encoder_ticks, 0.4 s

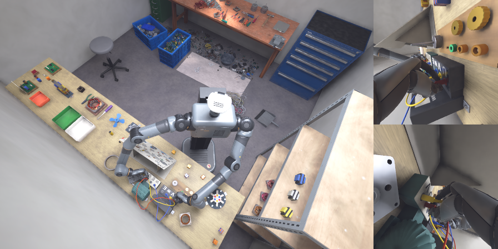R joints 46 84 -119 61 10 86 -47, 391 -483 76, 61 54 -57, -69 72 -6, 0, tips 23 40 123, 25 62 123, 6 40 64, -13 38 60. L joints 56 -1 -54 47 104 -50 -143, 551 -251 74, 44 -68 -58, 84 53 1, 0, tips 22 -40 124, 25 -63 123, 6 -40 65, -13 -38 60. Torso joints 732. Base. Camera 590 -194 1517, -43 2 -90, -1 100 2
2568,3007,700,2741,2167,3023,1513,0,23,40,123,25,62,123,6,40,64,-13,38,60,2681,2032,1431,2587,3236,1477,426,0,22,-40,124,25,-63,123,6,-40,65,-13,-38,60,732,0,0,2048

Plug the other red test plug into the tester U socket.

2574,3018,702,2753,2156,3018,1520,0,28,60,115,24,47,117,6,40,64,-13,38,60,2685,2019,1435,2560,3238,1472,413,0,26,-57,117,24,-48,118,6,-41,66,-13,-38,60,731,0,0,2048
